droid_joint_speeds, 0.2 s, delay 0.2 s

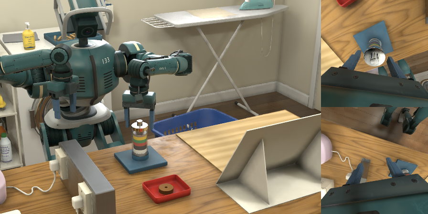R joints 121 47 -94 107 -65 102 -149, 401 -198 206, 0 -1 -100, -50 87 -1, 66. L joints 102 15 -85 76 99 -101 -155, 501 40 149, -1 0 -100, -61 -79 0, 76. Torso joints 256. Base. Camera 2027 -637 902, -83 41 -38, 45 89 0

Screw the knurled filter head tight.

[0.00, -0.01, 0.00, -0.01, 0.00, 0.00, 0.00, 0.40, 0.19, -0.06, 0.14, -0.20, 0.10, -0.25, -0.08, 0.31, 0.000, 0.000, 0.000, 0.00]
